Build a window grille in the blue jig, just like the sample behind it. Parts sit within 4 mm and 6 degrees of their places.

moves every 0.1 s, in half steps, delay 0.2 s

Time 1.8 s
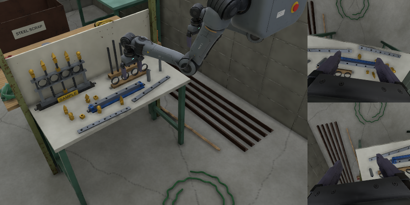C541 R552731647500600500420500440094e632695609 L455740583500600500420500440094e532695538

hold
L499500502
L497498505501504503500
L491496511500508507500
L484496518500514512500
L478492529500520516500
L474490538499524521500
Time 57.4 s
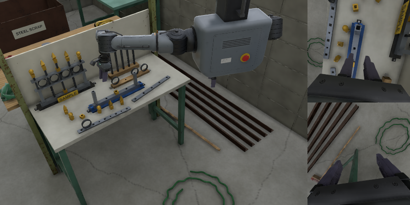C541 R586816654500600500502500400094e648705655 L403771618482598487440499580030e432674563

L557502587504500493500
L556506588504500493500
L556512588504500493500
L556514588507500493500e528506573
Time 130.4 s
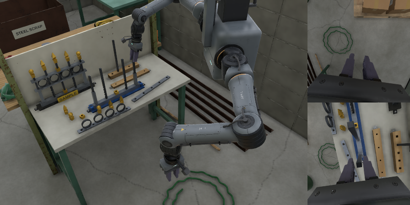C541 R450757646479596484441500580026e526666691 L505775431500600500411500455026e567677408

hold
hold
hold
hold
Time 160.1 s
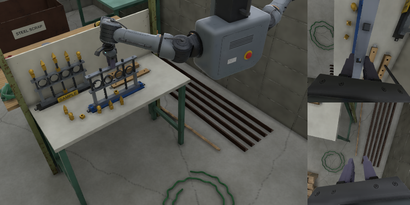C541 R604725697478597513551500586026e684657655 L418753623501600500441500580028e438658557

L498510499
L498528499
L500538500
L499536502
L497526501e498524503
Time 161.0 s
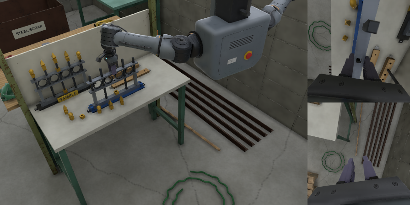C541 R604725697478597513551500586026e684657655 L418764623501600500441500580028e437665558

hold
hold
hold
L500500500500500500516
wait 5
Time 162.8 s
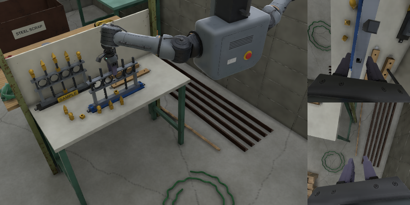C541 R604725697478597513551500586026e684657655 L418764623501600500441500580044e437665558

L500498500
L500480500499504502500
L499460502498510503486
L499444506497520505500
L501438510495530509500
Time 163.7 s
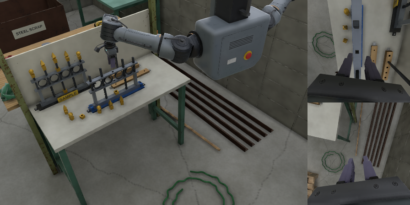C541 R604725697478597513551500586026e684657655 L418749625494600497459500591030e439657559

L508452545497534512500e522464537
L507456549498534511500
L504458554499532509500
L503464556501532510500
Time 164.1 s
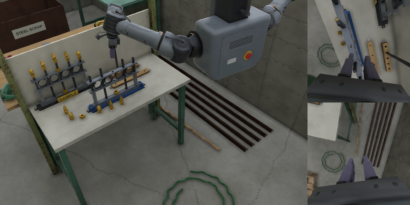C541 R604725697478597513551500586026e684657655 L420737634485599497485500599030e443650566

L503466560501534510500
L502472562500534512500
L500478566503534511500
L499484567503534511500
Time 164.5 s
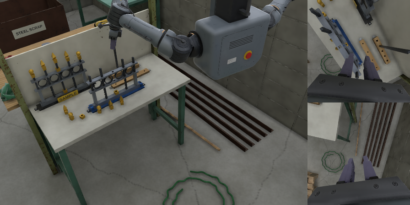C541 R604725697478597513551500586026e684657655 L421729646478597502511500599030e449645575

L496490568504534509500
L497496571505534510500
L495506570505534510500
L494514567505534510500e509530527
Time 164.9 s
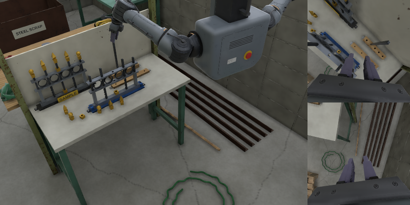C541 R604725697478597513551500586026e684657655 L421725661472595511536500593030e454644583

L491520565506534509500e504540524
L487528560506534509500
L487536555509534508500
L487542548509532508500
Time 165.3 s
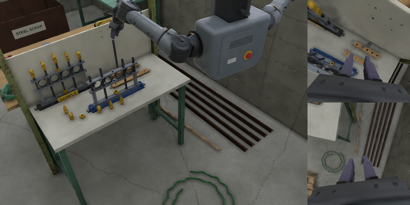C541 R604725697478597513551500586026e684657655 L420728676469593522560500580030e457650590

L488540535507526507500
L491532523507522504500
L493518512
hold
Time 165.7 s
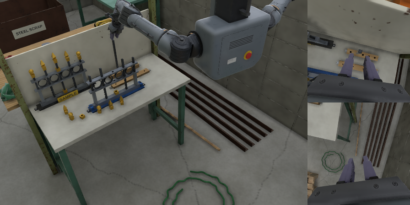C541 R604725697478597513551500586026e684657655 L417736687471589535577500564030e458657593

hold
L501500498500500500500
hold
L500502500
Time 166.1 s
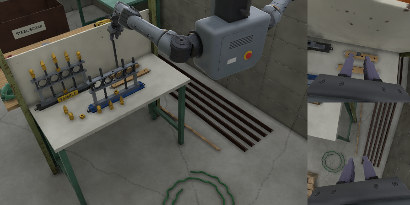C541 R604725697478597513551500586026e684657655 L416738689472588538580500560030e458659593

L495512504
L492526509
L490534513
L489534514e512540519
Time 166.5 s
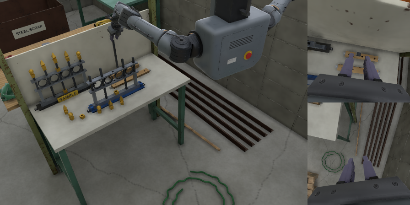C541 R604725697478597513551500586026e684657655 L416740689472588538580500560030e458660594

L491528511e513538517
L495522509e509528515
L497510505
hold
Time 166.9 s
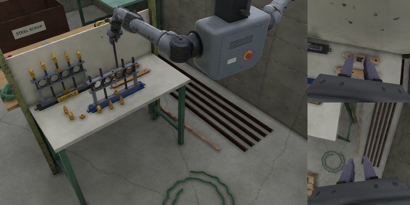C541 R604725697478597513551500586026e684657655 L413747692472588537580500560030e461668598

hold
L500500500500500500470
hold
hold
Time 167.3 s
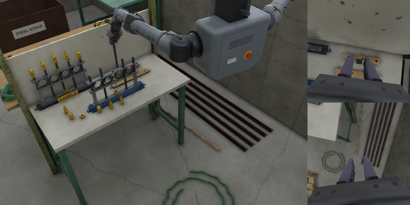C541 R604725697478597513551500586026e684657655 L413748692472588538580500560030e462669599

hold
hold
hold
hold
hold
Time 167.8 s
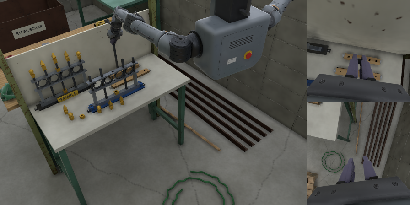C541 R604725697478597513551500586026e684657655 L413748692472588538580500560011e462669599

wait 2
L500482500
L500462500
L499448502
L498444499
L499432490
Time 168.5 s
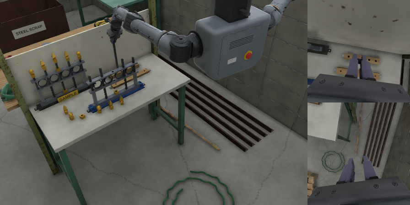C541 R604725697478597513551500586026e684657655 L413744692472588537580500560011e462667599

L500418477
L502412459
L504412444
L504414437
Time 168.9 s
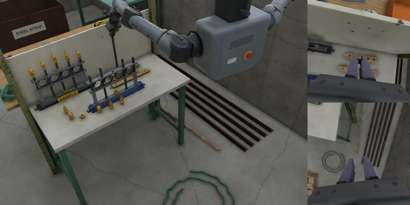C541 R604725697478597513551500586026e684657655 L413730690472588537580500560011e459658594

L505414435
L506416436
L506414436
L507416434e489458430
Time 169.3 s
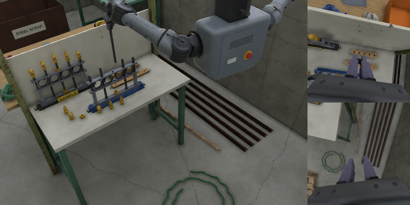C541 R604725697478597513551500586026e684657655 L414711676472588537580500560011e451645578

L506422429e490462428
L506436417
L506448410
L506466403e487490403
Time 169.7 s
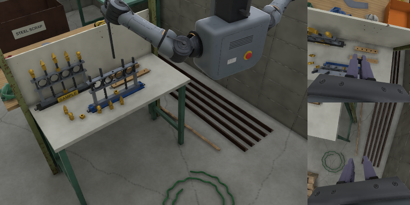C541 R604725697478597513551500586026e684657655 L416693661472588537580500560011e447636563

L504482397e488498397
L504502397
L504518406
L503530434
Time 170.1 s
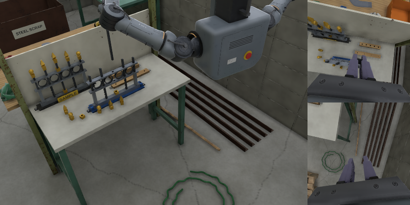C541 R604725697478597513551500586026e684657655 L417685639472588538580500560011e444635542

L503534464
L501522487
hold
hold
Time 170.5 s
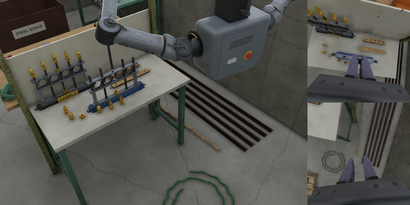C541 R604725697478597513551500586026e684657655 L417691624472588538580500560011e440643527

hold
hold
L500508500
L499518497
L499522497
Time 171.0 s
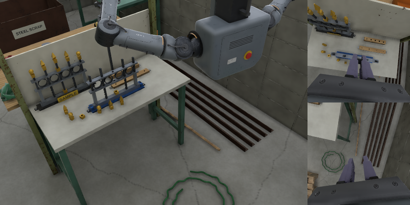C541 R604725697478597513551500586026e684657655 L417692624472588537580500560011e440644527

L501520498
L500512500
hold
hold
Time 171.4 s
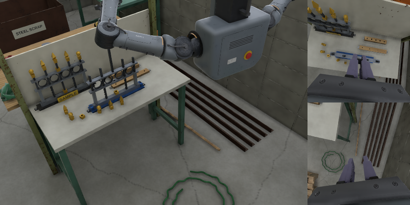C541 R604725697478597513551500586026e684657655 L417696624472588538580500560011e439646526

hold
hold
L500518500
L500540500
L501552498e496516491
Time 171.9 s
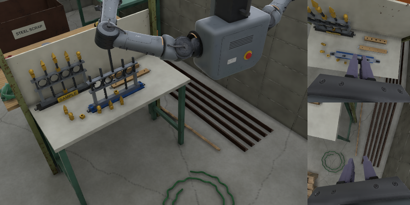C541 R604725697478597513551500586026e684657655 L417697624472588538580500560011e439646526

L501552498
L500544500
L500534500
L500526500
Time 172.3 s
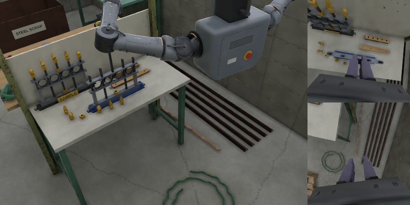C541 R604725697478597513551500586026e684657655 L417709623472588538580500560011e438650525

L500520500
hold
L500500500
hold
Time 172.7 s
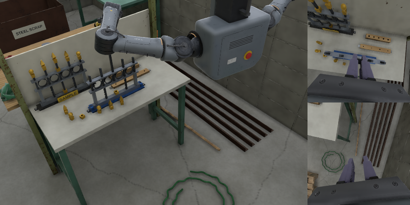C541 R604725697478597513551500586026e684657655 L418715624472588538580500560011e437653525

hold
L500518500
L498538499
L499548497e494528494
L500550500e493530503
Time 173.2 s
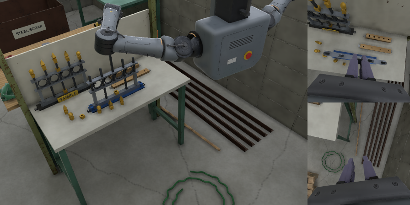C541 R604725697478597513551500586026e684657655 L417718624472588538580500560011e437653525

L500552500e495528501
L500550500
L500540500
L500530500
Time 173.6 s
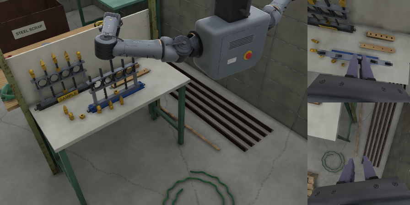C541 R604725697478597513551500586026e684657655 L417730624472588538580500560011e436660525

L498522499
L498516499
L500508500
hold
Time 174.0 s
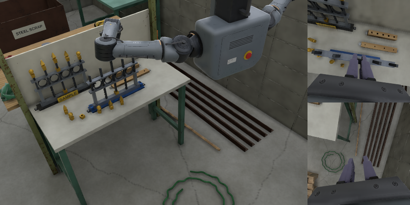C541 R604725697478597513551500586026e684657655 L417736624472588538580500560011e436662525

L500498500
hold
L500500500
L500508500
L500520500
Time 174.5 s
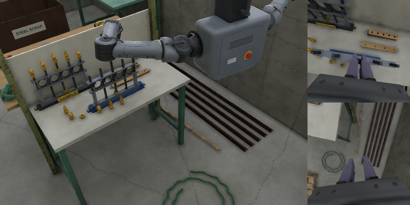C541 R604725697478597513551500586026e684657655 L417737624472588538580500560011e436662525

L498526499
L498528499
L498528499
L501524498
